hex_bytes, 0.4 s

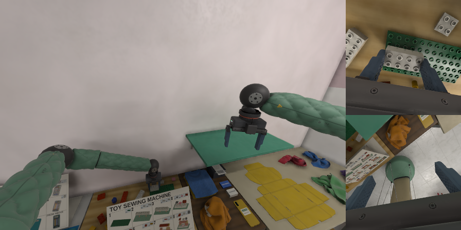R 289 293 409, 0 100 0, 99 0 -17, 110. L -142 822 621, -1 100 0, 98 1 20, 62. Base. Camera 873, 0 36 93, 100 0 0

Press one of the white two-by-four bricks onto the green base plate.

7F87FC7FC80080080000082085D89C8008008008BA800800800
